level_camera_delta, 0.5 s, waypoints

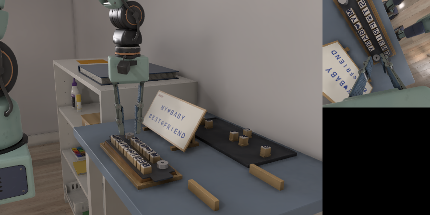R -82 275 821, 0 100 0, -97 0 -24, 29. Base. Camera 333, 0 26 96, 100 0 0

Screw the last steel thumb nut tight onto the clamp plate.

R506498506500371500500 B500500500
